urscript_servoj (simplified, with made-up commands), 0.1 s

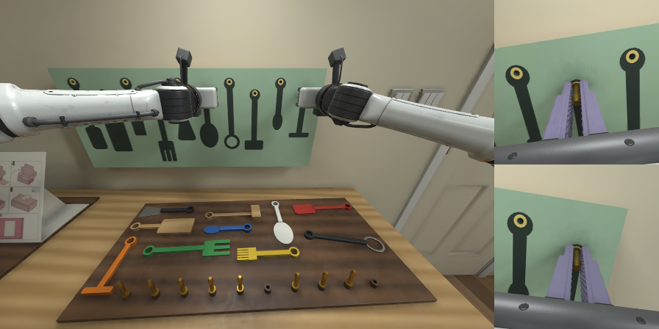R joints 108 38 -92 86 -159 51 -103, 756 -208 456, 100 -2 1, -2 -100 0, 11. L joints 119 26 -109 84 25 -53 92, 755 136 455, 100 1 1, 1 -100 0, 11. Torso joints 313. Base. Head -1 27. Camera 159 -1 492, 89 -1 -45, -1 -100 0
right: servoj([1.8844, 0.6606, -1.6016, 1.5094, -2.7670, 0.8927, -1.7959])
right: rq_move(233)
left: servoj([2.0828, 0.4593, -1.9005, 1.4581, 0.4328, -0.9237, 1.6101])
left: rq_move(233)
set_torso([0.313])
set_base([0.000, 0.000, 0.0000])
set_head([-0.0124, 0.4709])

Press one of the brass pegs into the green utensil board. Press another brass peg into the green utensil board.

right: servoj([1.8647, 0.6265, -1.6053, 1.4335, -2.7766, 0.8480, -1.7972])
right: rq_move(255)
left: servoj([2.0490, 0.4299, -1.8996, 1.3790, 0.4208, -0.8790, 1.6045])
left: rq_move(255)
set_base([0.000, 0.000, -0.0001])
